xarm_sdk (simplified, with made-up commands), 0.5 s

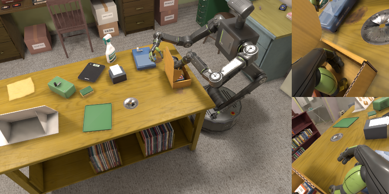R 606 -159 885, -17 84 -52, 98 20 1, 62, tips 15 8 124, 24 85 125, 6 85 126, -10 41 66, -21 39 59. L 470 -69 777, 2 2 -100, -85 52 -1, 24, tips 15 -32 123, 24 -77 125, 6 -66 123, -10 -40 64, -21 -39 57. Base. Camera 1121 1221 2125, -18 -62 -76, -95 31 -3
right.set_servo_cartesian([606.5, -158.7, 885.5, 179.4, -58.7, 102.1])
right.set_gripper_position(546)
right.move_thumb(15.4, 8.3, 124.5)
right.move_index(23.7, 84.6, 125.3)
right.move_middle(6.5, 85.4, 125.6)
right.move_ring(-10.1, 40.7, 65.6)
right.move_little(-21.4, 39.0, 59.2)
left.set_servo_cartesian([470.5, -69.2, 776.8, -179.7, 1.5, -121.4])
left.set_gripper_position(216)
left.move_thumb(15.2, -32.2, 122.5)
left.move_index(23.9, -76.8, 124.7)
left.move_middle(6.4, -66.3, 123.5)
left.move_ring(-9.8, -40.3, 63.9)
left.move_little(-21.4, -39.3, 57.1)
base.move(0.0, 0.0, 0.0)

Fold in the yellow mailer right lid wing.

right.set_servo_cartesian([560.3, -150.5, 885.1, 179.6, -59.3, 111.7])
right.set_gripper_position(396)
right.move_thumb(15.5, 19.1, 124.3)
right.move_index(23.7, 75.7, 125.4)
right.move_middle(6.5, 75.4, 125.4)
right.move_ring(-10.1, 40.7, 64.5)
right.move_little(-20.5, 39.0, 59.1)
left.set_servo_cartesian([467.3, -65.3, 765.1, -181.5, 2.1, -121.3])
left.set_gripper_position(297)
left.move_thumb(15.1, -22.1, 123.9)
left.move_index(23.8, -71.3, 126.1)
left.move_middle(6.2, -71.5, 125.0)
left.move_ring(-9.8, -40.2, 65.3)
left.move_little(-21.0, -39.3, 58.7)
